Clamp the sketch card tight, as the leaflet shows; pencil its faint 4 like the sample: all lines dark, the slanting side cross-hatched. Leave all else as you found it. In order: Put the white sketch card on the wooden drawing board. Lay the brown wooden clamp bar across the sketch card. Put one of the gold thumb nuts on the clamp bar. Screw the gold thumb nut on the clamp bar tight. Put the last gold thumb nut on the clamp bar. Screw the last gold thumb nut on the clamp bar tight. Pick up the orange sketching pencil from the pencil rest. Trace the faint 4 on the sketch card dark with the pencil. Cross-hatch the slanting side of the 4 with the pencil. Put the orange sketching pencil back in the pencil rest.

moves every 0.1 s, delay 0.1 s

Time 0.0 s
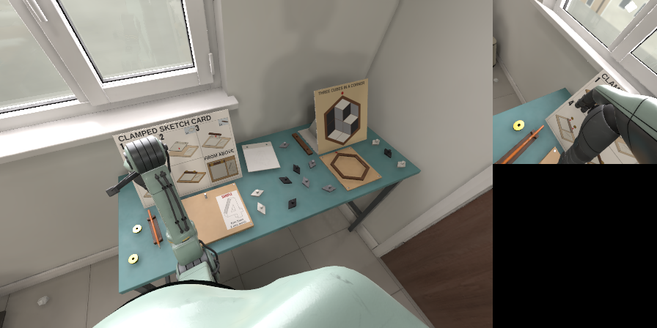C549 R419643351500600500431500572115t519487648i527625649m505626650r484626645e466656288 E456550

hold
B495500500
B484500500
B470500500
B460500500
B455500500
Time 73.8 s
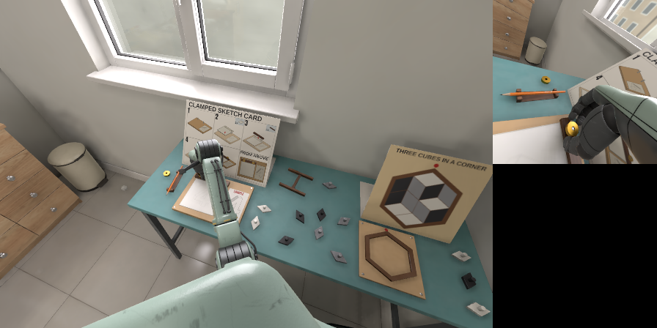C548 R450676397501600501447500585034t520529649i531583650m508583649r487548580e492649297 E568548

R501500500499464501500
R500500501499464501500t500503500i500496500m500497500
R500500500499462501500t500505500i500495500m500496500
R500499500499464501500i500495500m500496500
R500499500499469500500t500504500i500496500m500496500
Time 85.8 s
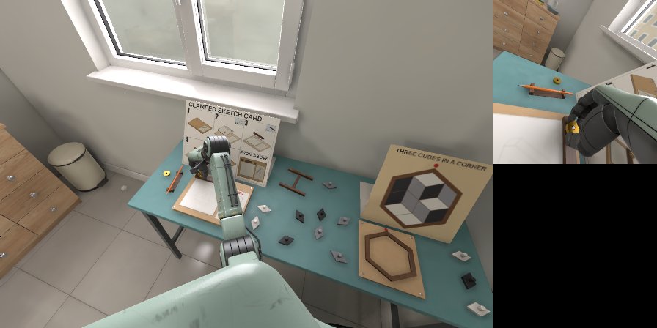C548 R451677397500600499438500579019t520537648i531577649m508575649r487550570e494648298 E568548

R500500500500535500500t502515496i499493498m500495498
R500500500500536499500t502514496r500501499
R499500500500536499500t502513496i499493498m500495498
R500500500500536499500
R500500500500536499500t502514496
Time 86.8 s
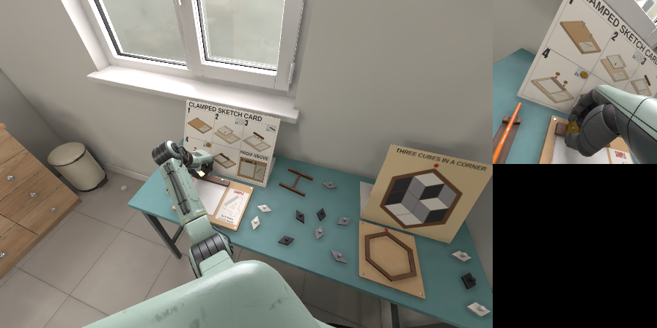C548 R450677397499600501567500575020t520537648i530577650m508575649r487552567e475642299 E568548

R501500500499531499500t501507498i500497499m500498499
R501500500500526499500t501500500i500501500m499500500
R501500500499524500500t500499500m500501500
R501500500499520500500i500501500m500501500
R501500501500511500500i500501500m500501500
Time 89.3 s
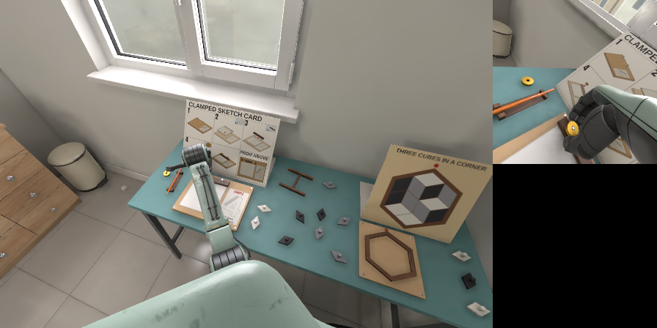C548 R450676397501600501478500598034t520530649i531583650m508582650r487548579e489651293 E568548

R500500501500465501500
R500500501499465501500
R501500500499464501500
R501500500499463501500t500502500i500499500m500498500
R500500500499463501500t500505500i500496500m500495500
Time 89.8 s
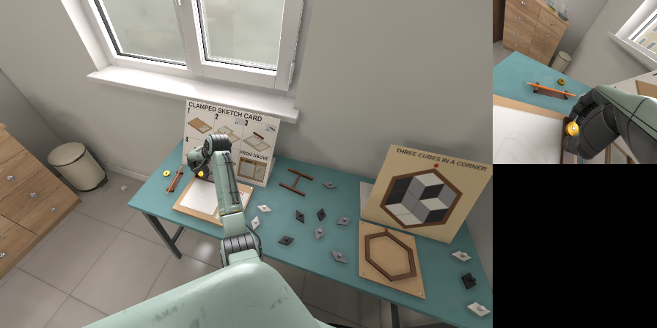C548 R450676397501600501421500562034t520530649i531583650m508582650r487548579e495646302 E568548

R500499500499464501500m500495500
R500499500499467500500t499504500i500496500m500495500
R500499500499471500500t499500500i500501500m500499500
R500499500499475500500t500511497i499495499m500495498r500500499
R500499500499492500500t502523492i499490497m500490495r500500496
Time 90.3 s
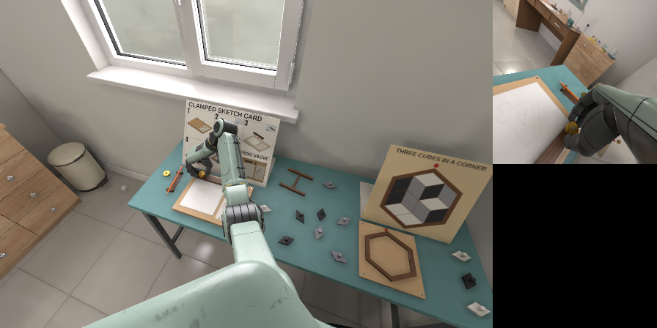C548 R450677397500600501400500501025t520534649i531579650m508577650r487548579e496630318 E568548

R500499500499513500500t503530489i498486496m499486494
R499499499500525501500t502527491i499489497r500500496
R499499499500532500500r500500497
R499499500500536500500t501524492i499491497m500488495r500500497
R499499500500538500500t501522493i499492498m500489496r500501497
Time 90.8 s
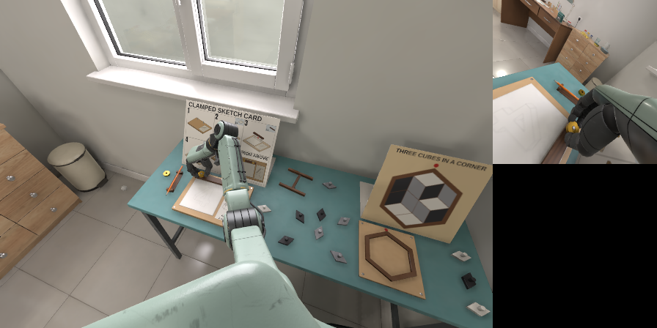C548 R450677397500600500403500523019t520537648i531575649m507576649r487548574e496636312 E568548

R499499500501538500500t501519494i499494498m500491496r500501497
R500499500501537500500t501516496i499495499m500492497r500501497
R499499500501536500500t501514496i499496499r500501497
R500499500500536500500t501512497i499497499m500493498
R500500500500536500500t501511497i499498499m500494498r500501498
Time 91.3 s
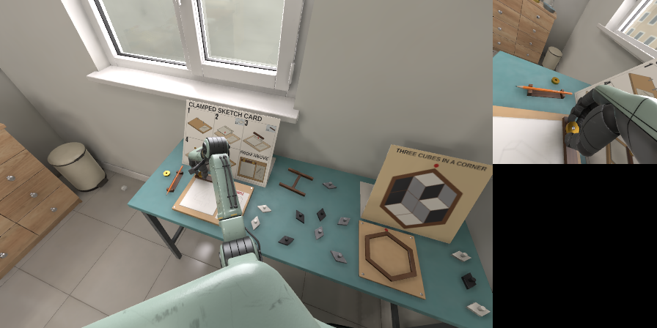C548 R450677397500600500441500581020t519536648i531575649m508576650r487550569e493649298 E568548

R500500500501536499500t501510497r500502499
R500500500501536499500
R500500501500535499500t501511497i499496499
R500499500500535499500t501515496i499495499m500492497
R500499500500536499500t502517495i499494498m500491496
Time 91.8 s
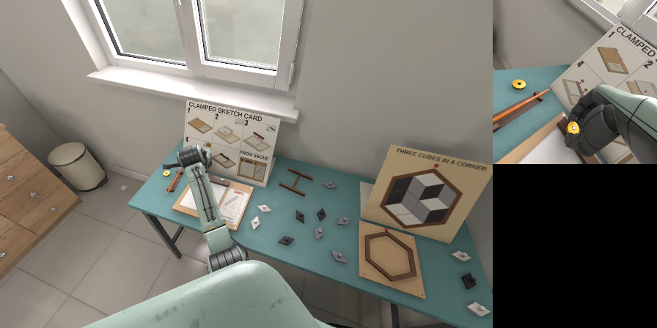C548 R450677397499600500505500600021t520536648i530576649m508576650r487552568e486650293 E568548

R500500500500537499500t502518495
R500500500500538499500i499493498m500490496
R500499500500538499500
R500499500500537500500t501519495
R501499500500535500500t501514496i499495499m499493498
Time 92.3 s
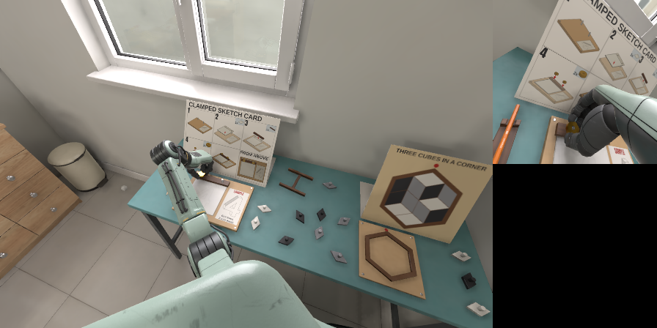C548 R450677397500600500570500572020t520536648i530575649m509576649r487552568e474641300 E568548

R501499500500530499500t500505499i500499500m500498499
R501500500499525500500t500500499i500501500m500501500
R501500500499523500500t500499500
R501500500500512500500i500501500m500501500
R500499500500493500500t501500500i500501500
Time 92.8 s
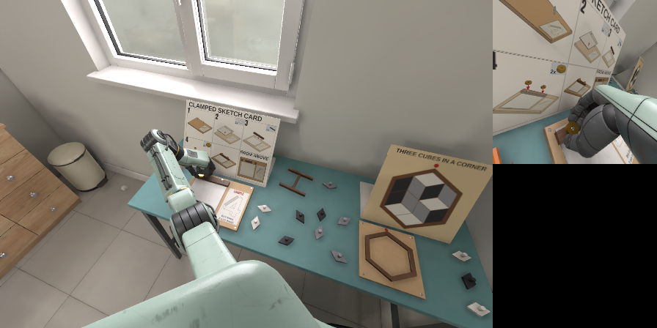C548 R450677397500600500597500523024t520534648i531577649m508577650r487552568e465622312 E568548

R500499500500480500500t501498500i500503500m500503500
R500500499500476500500t500497500i500503500m500504500
R500500499500472500500i500502500m500503500
R500500500500467500500i500501500m500502500r500499502
R500501500500464500500i500502500r500498506
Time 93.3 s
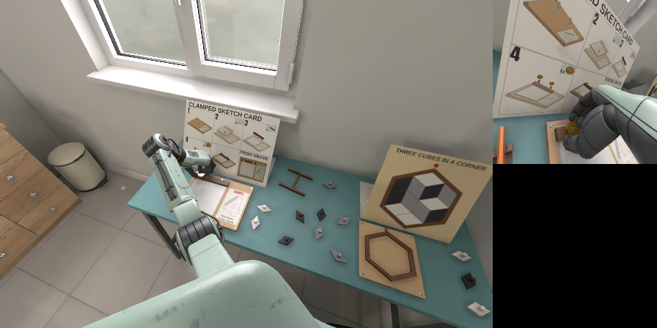C548 R450677397500600500584500554030t520531649i531580649m509581650r487552568e470634304 E568548

R501500500500462500500m500501500r500499506
R501500499501462501500t499499500r500499507
R500500500501463501500i500501501r500499506
R500500500500464501500r500498505
R500500500500465501500
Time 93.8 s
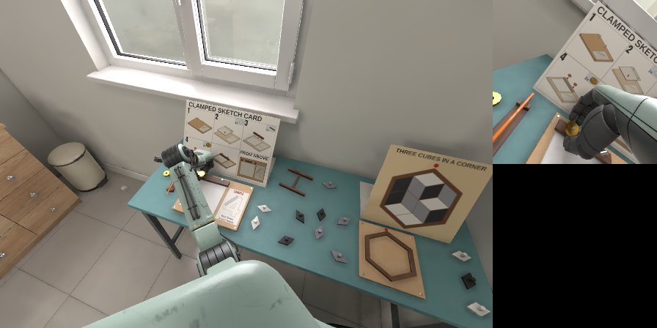C548 R450677397501600500528500596033t520530649i531582650m509582650r487550577e482648294 E568548

R500501500500465501500
R500500500500465501500
R501500500500465501500
R500500501500465501500
R500500501499465501500
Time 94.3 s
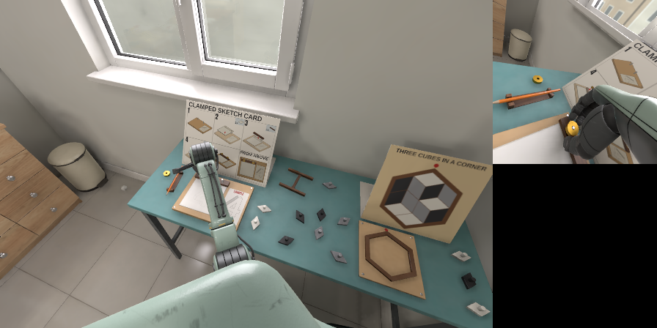C548 R450677397501600501461500592033t519530649i531582650m509582650r487548579e491651294 E568548

R500500500499465501500
R500500500499464501500
R500500500499463501500t500503500i500496500m500497500
R500499500499463501500t500505500i500494500m500495500
R500499500499464500500t500505500i500494500m500495500
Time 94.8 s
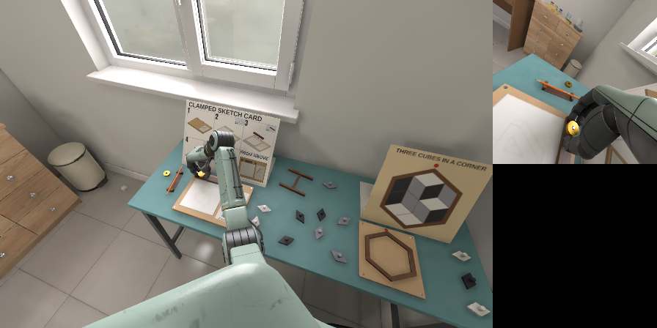C548 R450677397501600501411500546032t519530649i531581650m509582650r487548579e496643306 E568548

R500499500499468500500t500504500m500496500
R500499500499472500500t500506499i500495499m499497499
R500499500499476500500t501517495i499490497m499493497r500500497
R500499500499486501500t502523492i498487495m499490495r500500496
Rt501518494i498490496m500493497
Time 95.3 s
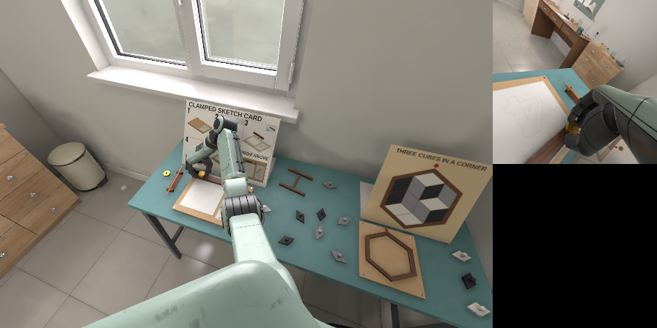C548 R450677397500600501401500489021t520536648i531576650m508575649r487548579e495625321 E568548

Rt500516495i498490497r500500497
Rt500515496m500494498r500500497
Rr500500497
Rt500515496r500501497
R500498500t500514497i499491498m500495499r500501497
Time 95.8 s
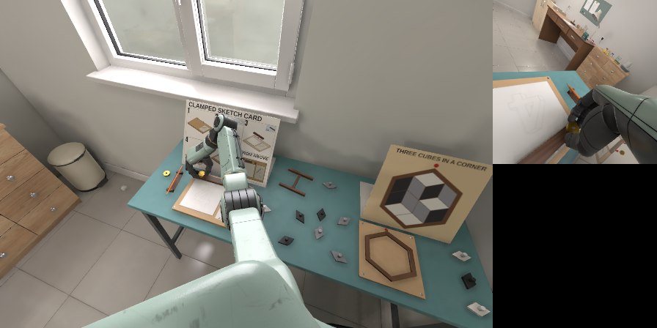C548 R450677397500600500401500486020t520536648i531575650m508575649r487548573e495623322 E568548

R500497500t500512497i499492498m500496499r500501497
Rt499511497i499493498r500501497
Rt499508498i499494498m501498499
Rt499505499i499496499m501499500r500502499
Rt499503499i499497499m501500500r500501500
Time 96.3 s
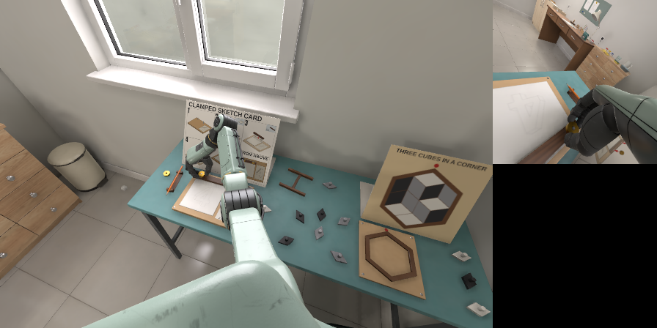C548 R450677397500600500401500486020t520536649i531575650m508575650r487550568e495623322 E568548

R500498500500506500500t499502499r500500502
R500498500500517500500i499497499r500499504
R500499500500524500500t499502499i499498499m500500499r500498505
R500500499500528500500t500505499i499497499m500499499
R500500499500533500500t501506499i499496499
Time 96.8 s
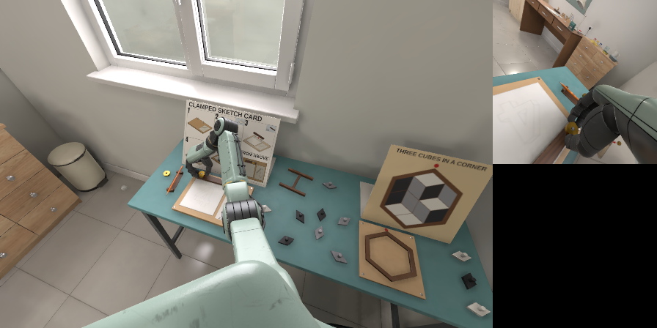C548 R450676398500600500400500508023t518534648i531576650m509576650r487550572e496631316 E568548

R500500499500536500500t503510498i499494499m499496499r500501499
R500500499500537500500t503514497i499492498m499494498r500501497
R500500499500537499500m499495498
R500500499500536499500t503512498m500496499r500501497
R500501499501535499500t503508498i499494498m500498499r500501497
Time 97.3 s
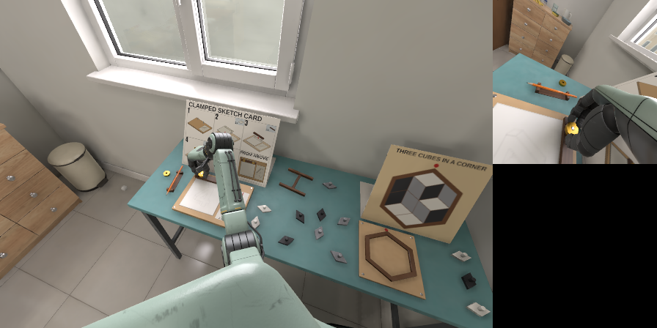C548 R450676397500600500428500569020t518536648i531575650m508575649r487550571e495647301 E568548

R500501499501535499500t503506499i499495499m500498500
R499501499500535499500t503504499i499496499m500499500r499500500
R499501500500535499500t503503499m500499500r500499502
R500501500500535499500i499496499r500499504
R500501499500535499500t502502500i500497499m500500499r500499505
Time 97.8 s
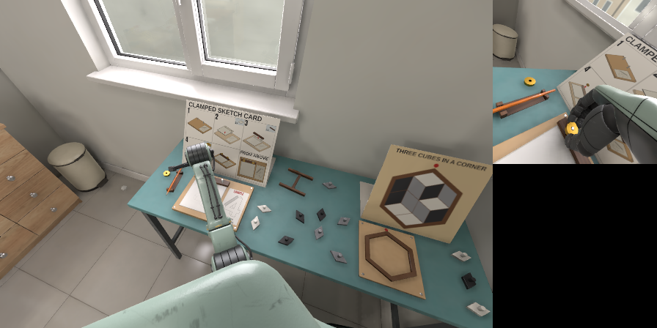C548 R450676398499600501487499599022t518534649i531576650m508575650r486551569e488651293 E568548

R499501499499535499500t502504500r500499504
R499501499499536499500t502506499i499496499m500499500
R499501500499538499500t503507498m500498500r500500499
R499501500499538499500t503506499i499496499r500501498
R499501500499537499500t503505499m500499500
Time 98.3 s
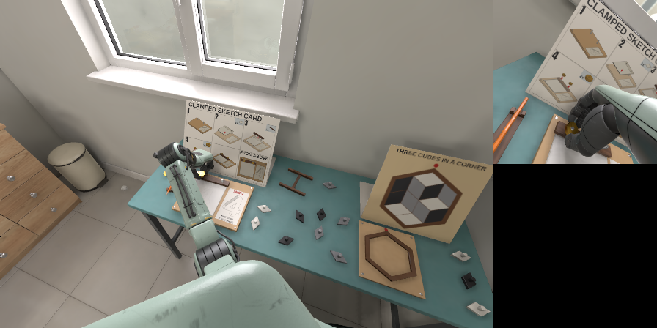C548 R450676398499600501554500584022t519534649i531576650m508575649r486549574e477645297 E568548

R500500500499536499500
R499500499499532499500t501503500i500499500
R499501500499527499500t500501500i500501500m500500499r500499501
R500501500499524499500t500499500m500501500
R500501500498519499500i500501500m500501500
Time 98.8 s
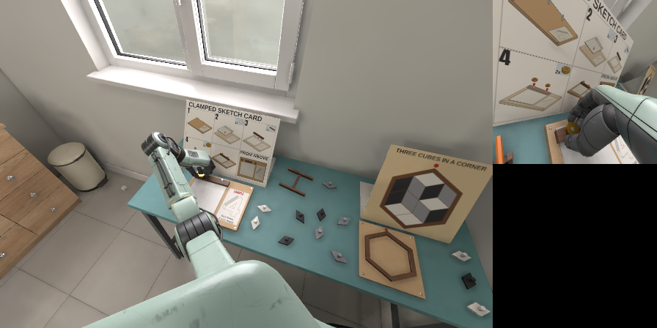C548 R450676398499600502593500536023t518534649i531576650m508575649r486550572e467628308 E568548

R500500500498501500500t501499500i500501500m500501500
R500499499499484500500t501499500i500502500m500502500
R501500498500478500500t501495500i500506500m500506500
R501500499500474500500t501496500i500506500r500500503
R501501499500468500500t501498500r500499505
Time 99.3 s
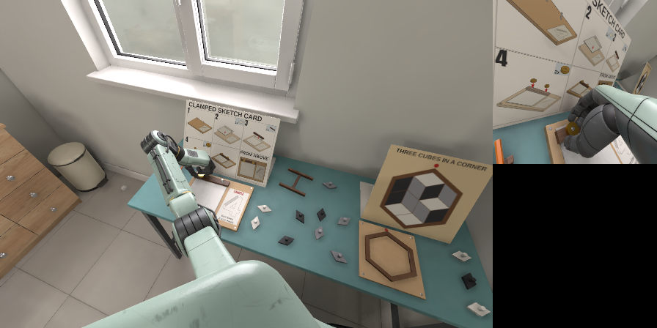C548 R450676398500600500592500540029t519531649i531579650m508579650r486549573e468629308 E568548

R500501499500465500500r500499505
R500500499500463500500t500501500
R500500500501462500500r500500502
R501501500501463500500
R501501500500464500500
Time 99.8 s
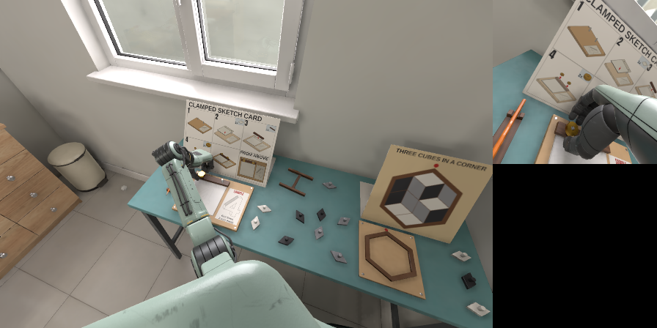C548 R450676397500600500547500589035t519529649i531583650m508583650r486548579e478646296 E568548

R501500500500464501500
R500500500500464501500
R500500500500465501500
R500501500499465501500
R500501500499465501500
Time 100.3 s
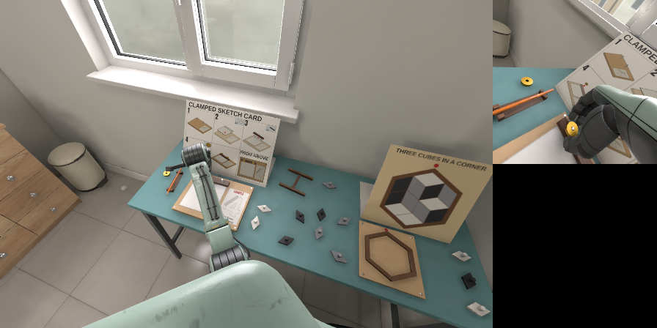C548 R450676397501600501479499598035t519529649i531583650m508583650r486548580e489651293 E568548

R500500500499465501500
R500500500499465501500
R500500501499465501500
R501501500499464501500t500503499i500497499m500499500
R501500500499462501500t500506499i500493499m500495500
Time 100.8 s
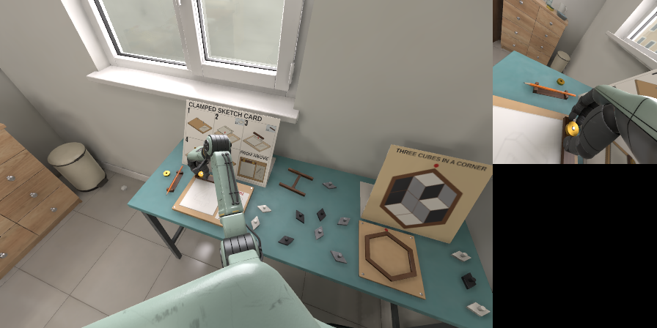C548 R450677398501600501422500563035t519529649i531583650m508583650r486548580e495646302 E568548

R500499500499462501500t500505500i500494500
R500499500499466500500m500495500
R500499500499470500500i500499500m500499500
R500499500499474500500t501513496i499494498m500495498r500500498
R500499499499492500500t502524492i498489496m500490496r500500496
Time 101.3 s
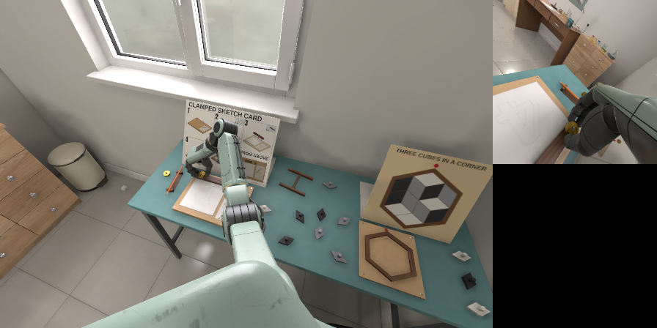C548 R450677398500600501400500501024t520534649i531577650m508577650r486548580e496630318 E568548

R500499499499514500500t502524492m499490496
R500499499500525501500i498488497m499489496r500500496
R499499499500531500500t502521493r500500497
R499499500500536500500t503520494i499490497m500490496r500500497
R500499500500538500500t503518494i499491497m500491497r500501497
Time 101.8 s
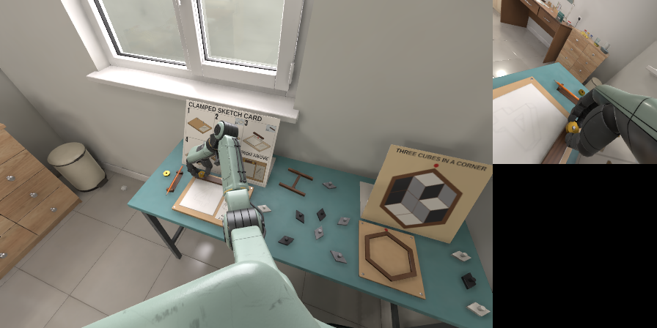C548 R450677397500600500403500523019t519537648i530575650m507576649r486548574e496636312 E568548

R500499500500538500500t503516496i499493498m500493498r500501497
R500499500501537500500t502513496i499494498m500495498r500501497
R499499500501535500500t502511497i499495498r500501497
R500500500500535499500t502509498i499496499m500497499
R500500500500535499500r500501498
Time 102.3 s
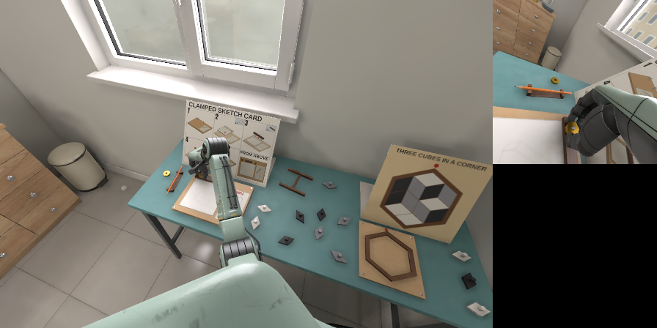C548 R450677397499600500442500581020t519536648i531575649m507575649r486550569e494649298 E568548

R499499500501535499500t502510498m500496499r500502499
R500500500500535499500
R500500500500535499500t502509498
R500500500500536499500t502508498i499496499m501497499
R500500500500537499500t501506498i499497499m501498499
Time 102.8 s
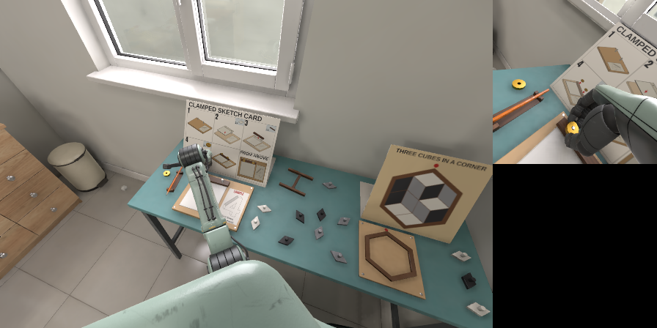C548 R450677397499600500505500600020t519536649i531575650m507575649r486552568e486650293 E568548

R500500500500537499500t501505498i499498499
R500500500499538499500m500498499
R500500500499538499500t502509498i499496499m500497499r500499501
R500499500499536499500t502515496i499494498m499495498
R500499500499535499500t502513497
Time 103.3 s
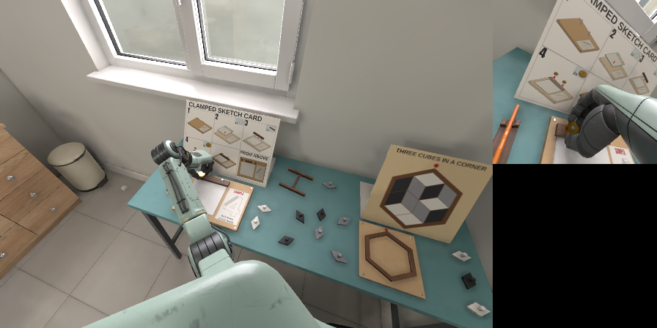C548 R450677397499600501570500572021t519535648i531575649m508576649r486552568e474641300 E568548

R500499500499530499500t501504499i500498499m500498499r500501499
R500499500499525499500t500499500i500501500m501501500
R500499500499523499500t500498500i500502500
R501499499500518500500m500501500
R501499499500508500500t501499500i500502500m500501500
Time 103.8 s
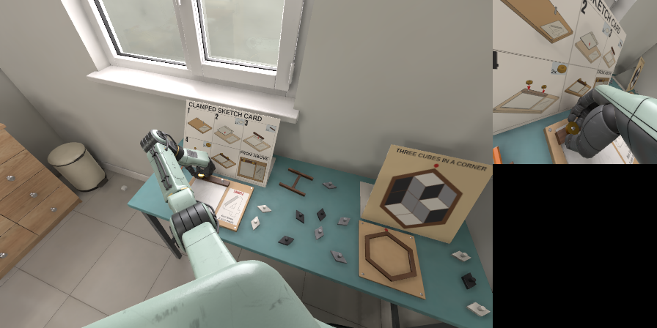C548 R450677397500600500597500524023t518534648i531576649m508577649r486552567e465622312 E568548

Rt501497500i500503500m500503500
Rt501496500i500503500m500504500
Ri500503500r500500501
Rt500499500m500503500r500498505
Ri500502501r500499506
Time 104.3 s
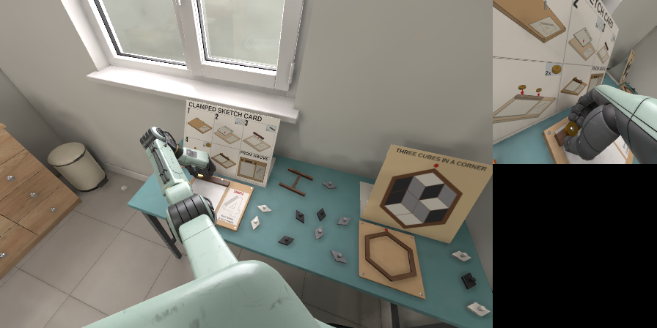C548 R450677397500600500599500517032t519530648i531580649m508581649r486552568e465619313 E568548

R500501499m500501501r500499506
Rr500499506
R500501500r500498505
Rr500498504
Rm500501500
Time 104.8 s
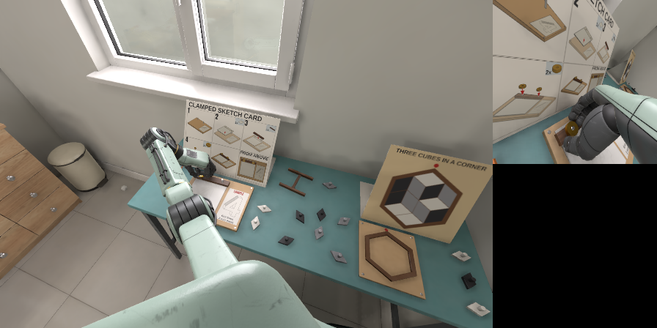C548 R450677397500600500599500517033t519530648i531582650m508582650r486549577e465620313 E568548

R500500500500499500500
R500500500500490500500
R500500500500481500500
R500499500500477500500
R500499500500473500500
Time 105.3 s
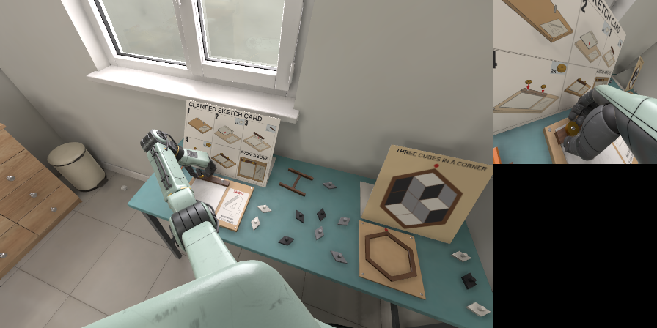C548 R450677397500600500595500531034t519530648i531582650m508583650r486548579e466626310 E568548

R500500500501468500500
R501501500501465500500
R501500499500464500500
R500500499500463501500
R500500500500463501500
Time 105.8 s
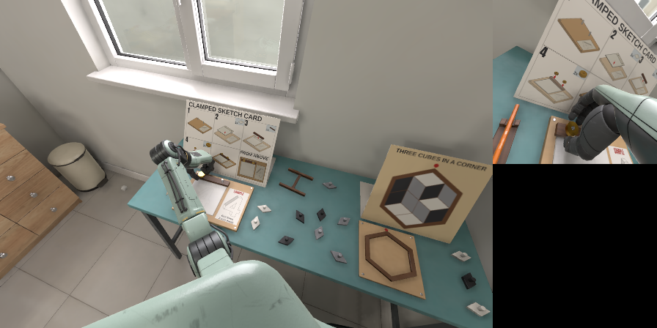C548 R450677397501600500559500581034t519530648i531582650m508583650r486548579e476643298 E568548

R501500500501463500500
R501500500501464501500
R500500500500464501500
R500500501500465501500
R500501501500465501500
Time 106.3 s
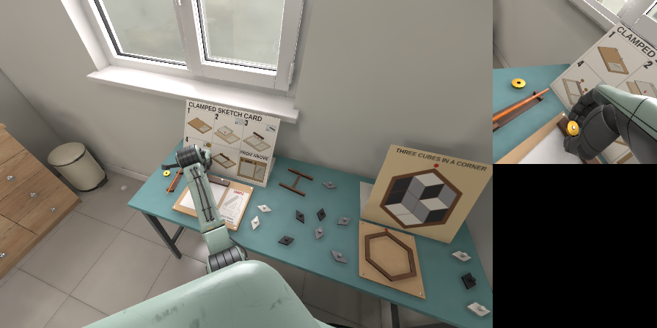C548 R450677397501600500493500600034t519530648i531582650m508583650r486548579e487651293 E568548

R500500500499465501500
R500500500499465501500
R501500500499465501500
R501500500499464501500i499500500
R500500500499464501500i499497500m500498500
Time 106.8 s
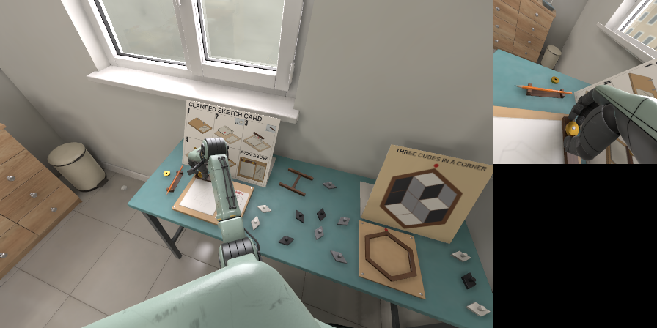C548 R450677397501600501432500573034t519530648i531582650m508583650r486548579e494648299 E568548

R500500501499464501500t500504501i500494500m500495500
R500500500499463500500i500494500m500495500
R501500500499466500500m500495500
R500500500499471501500t500502499i500498499m500499499
R500500500499474501500t501514496i499492498m500494498r500501498
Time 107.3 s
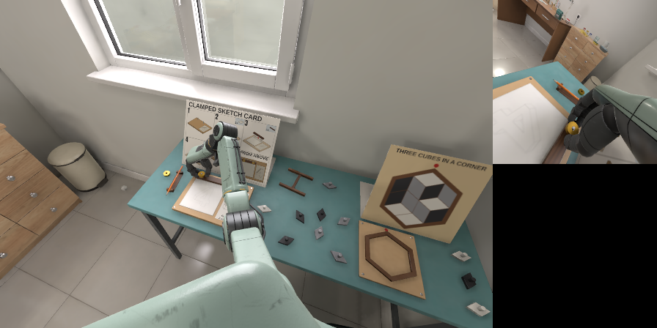C548 R450677398501600501401500513025t520533649i531577650m508578650r486548579e496634315 E568548

R500500500499489500500t500517495i499491497m500493497r500500496
R500499500499512500500t501522494i499488497m499491497
R500499500500525500500t501522493i498488496r500500497
R500499500500530500500i498489497m499491497r500500497
R500500500500534500500t502518495i498490497m500492497r500500497
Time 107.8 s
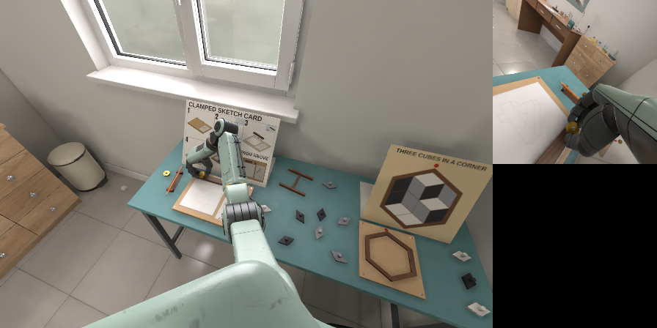C548 R450677397500600500401500510020t519536648i531575650m508575649r486548575e496632316 E568548

R500500500500536500500t502515496i499491498m500493498r500501497
R500500500500536500500t501514497i499492498m500494498r500501497
R500500500501536500500t501511497i499494498m500496498r500501497
R500500500501536499500t501509498m500497499r500501497
R500500500500536499500t501506498i499496499m500498499
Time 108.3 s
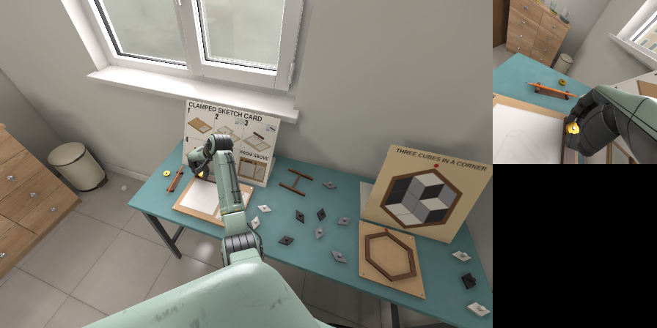C548 R450677397499600500429500570021t519535649i531575650m508576649r486550570e495647300 E568548

R500500500500535500500t501506499i499496499r500502499
R500500500500535500500
R500500500500535499500t501509498i499495499m500496499
R500500500500535499500
R501500500500535499500t501508498m500497499r500500499
